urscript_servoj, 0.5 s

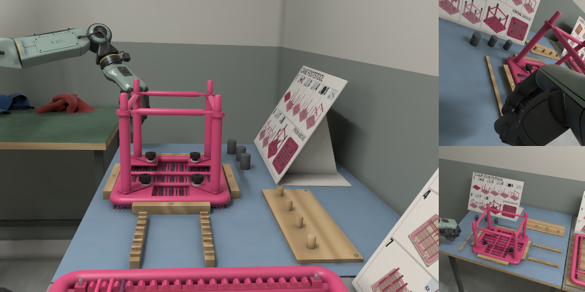R joints -31 7 95 -34 -86 66, 556 162 102, 0 0 -100, 80 -60 0, 17, tips 19 36 148, 31 71 150, 8 74 150, -13 51 69. Torso joints 787. Base. Camera 794 -1097 372, 2 96 -27, 100 -1 3
servoj([-0.5415, 0.1157, 1.6532, -0.5914, -1.5031, 1.1458])
rq_move(217)
set_thumb([0.019, 0.036, 0.148])
set_index([0.031, 0.071, 0.150])
set_middle([0.008, 0.074, 0.150])
set_ring([-0.013, 0.051, 0.069])
set_torso([0.787])
set_base([0.000, 0.000, 0.0000])

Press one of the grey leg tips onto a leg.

servoj([-0.4134, 0.1470, 1.9351, -0.5559, -1.7024, 0.8752])
rq_move(251)
set_thumb([0.025, 0.073, 0.133])
set_index([0.028, 0.052, 0.142])
set_middle([0.007, 0.057, 0.142])
set_ring([-0.013, 0.051, 0.068])
set_base([0.000, 0.000, 0.0003])
